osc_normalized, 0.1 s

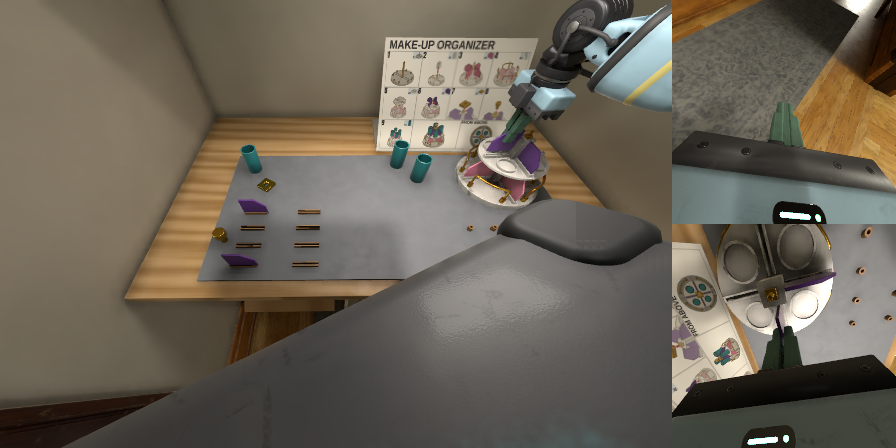R 438 -606 962, 1 0 -100, -93 36 -1, 3. L -161 267 388, -82 0 -57, 0 100 0, 0. Base. Head -25 56. Camera 182 -30 1290, 51 -24 -83, -42 -91 0

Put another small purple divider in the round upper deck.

[-0.005, -0.011, -0.006, 0.000, 0.000, 0.000, 1.00, 0.000, 0.000, 0.000, 0.000, 0.000, 0.000, 0.99, 0.000, 0.000, 0.000, 0.000, 0.000]
